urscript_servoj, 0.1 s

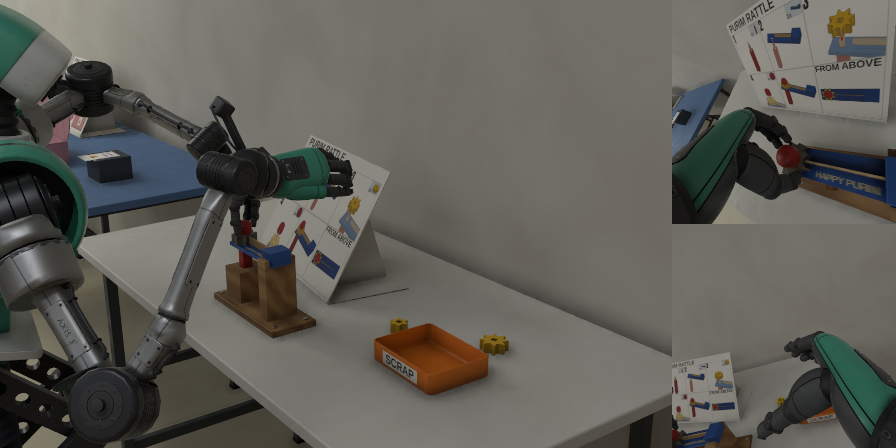R joints 22 37 23 134 -112 74 -125, 477 -226 1130, 34 79 -51, 94 -25 24, 96, tips 15 -12 123, 21 106 124, 4 106 125, -13 107 122, -28 104 102. L joints 119 46 -114 115 65 -92 116, 512 202 932, 0 1 -100, -68 -74 -1, 40, tips 15 -19 125, 24 -74 126, 6 -74 125, -10 -41 58, -22 -40 52. Torso joints 218. Base. Camera -16 -1459 1484, 38 87 -31, 91 -41 -2
servoj([0.3858, 0.6509, 0.3929, 2.3340, -1.9523, 1.2863, -2.1827]) # right
rq_move(0) # right
set_thumb([0.015, -0.012, 0.123]) # right
set_index([0.021, 0.106, 0.124]) # right
set_middle([0.004, 0.106, 0.125]) # right
set_ring([-0.013, 0.107, 0.122]) # right
set_little([-0.028, 0.104, 0.102]) # right
servoj([2.0822, 0.7957, -1.9894, 2.0052, 1.1357, -1.6087, 2.0278]) # left
rq_move(148) # left
set_thumb([0.015, -0.019, 0.125]) # left
set_index([0.024, -0.074, 0.126]) # left
set_middle([0.006, -0.074, 0.125]) # left
set_ring([-0.010, -0.041, 0.058]) # left
set_little([-0.022, -0.040, 0.052]) # left
set_torso([0.218])
set_base([0.000, 0.000, 0.0000])

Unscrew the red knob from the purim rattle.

servoj([2.0999, 0.9880, -2.0015, 2.1277, 1.0129, -1.3292, 1.5837]) # left
rq_move(141) # left
set_thumb([0.015, -0.018, 0.124]) # left
set_index([0.024, -0.076, 0.125]) # left
set_middle([0.006, -0.075, 0.125]) # left
set_ring([-0.010, -0.040, 0.064]) # left
set_little([-0.021, -0.039, 0.058]) # left
set_base([0.000, 0.000, 0.0001])
